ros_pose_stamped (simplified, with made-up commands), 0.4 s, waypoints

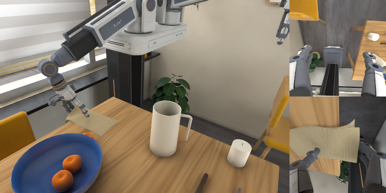R -2 -559 735, 21 28 -94, -98 -1 -22, 92, tips 0 -55 145, 12 54 147, -12 54 147. L 666 -80 1104, 0 0 -100, 0 -100 0, 126, tips 0 75 145, 12 -74 147, -12 -74 147. Camera 646 -978 1243, -48 72 -50, 82 57 3
right_pose: {position: {x: -0.0018, y: -0.5589, z: 0.7354}, orientation: {x: -0.709, y: 0.682, z: 0.022, w: 0.175}}
right_gripper: {position: 0.0920}
right_thumb: {thumb_x: 0.0000, thumb_y: -0.0552, thumb_z: 0.1454}
right_index: {index_x: 0.0115, index_y: 0.0540, index_z: 0.1471}
right_middle: {middle_x: -0.0115, middle_y: 0.0539, middle_z: 0.1470}
left_pose: {position: {x: 0.6656, y: -0.0798, z: 1.1040}, orientation: {x: -1.000, y: 0.000, z: 0.001, w: 0.001}}
left_gripper: {position: 0.1261}
left_thumb: {thumb_x: 0.0000, thumb_y: 0.0752, thumb_z: 0.1454}
left_index: {index_x: 0.0115, index_y: -0.0741, index_z: 0.1465}
left_middle: {middle_x: -0.0115, middle_y: -0.0741, middle_z: 0.1465}

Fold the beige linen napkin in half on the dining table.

right_pose: {position: {x: 0.0021, y: -0.5597, z: 0.7266}, orientation: {x: -0.710, y: 0.675, z: 0.016, w: 0.200}}
right_gripper: {position: 0.1055}
right_thumb: {thumb_x: 0.0000, thumb_y: -0.0620, thumb_z: 0.1454}
right_index: {index_x: 0.0115, index_y: 0.0608, index_z: 0.1461}
right_middle: {middle_x: -0.0115, middle_y: 0.0608, middle_z: 0.1460}
left_pose: {position: {x: 0.6657, y: -0.0798, z: 1.1035}, orientation: {x: -1.000, y: 0.000, z: 0.000, w: 0.000}}
